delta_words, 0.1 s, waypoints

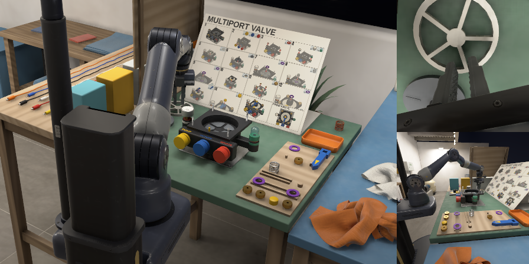R -41 819 1748, 0 100 -1, 100 0 8, 17. Base. Camera 870, 2 48 88, 100 -4 0

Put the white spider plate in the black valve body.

R down 30 cw 1 B500500500
